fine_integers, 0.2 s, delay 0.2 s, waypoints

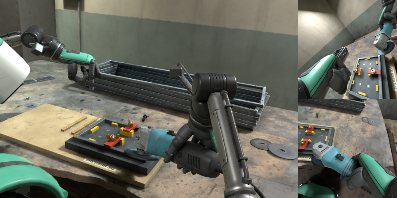R 499 -251 147, -34 40 -85, 90 -13 -42, 25, tips 23 30 122, 17 77 124, 4 63 123, -12 64 120, -28 69 109. L 583 112 215, 24 -24 -94, -69 64 -34, 0, tips 21 -44 80, 18 -45 124, 6 -44 74, -10 -40 66, -23 -38 60. Base. Camera 6 -509 500, 77 53 -35, 59 -80 7
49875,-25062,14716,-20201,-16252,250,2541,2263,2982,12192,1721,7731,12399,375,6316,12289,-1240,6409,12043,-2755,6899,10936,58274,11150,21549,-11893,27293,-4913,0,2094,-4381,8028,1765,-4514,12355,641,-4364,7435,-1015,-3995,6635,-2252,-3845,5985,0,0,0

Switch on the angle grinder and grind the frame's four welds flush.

50373,-26235,16366,-20117,-16294,-65,1124,2046,6294,10590,1879,4981,11772,457,5642,12022,-1242,6393,12038,-2735,6839,10937,58125,11201,21655,-11884,27282,-4925,0,2099,-4428,7991,1688,-4661,12409,624,-4279,7459,-1025,-3954,6684,-2251,-3846,5977,-17,-24,-5
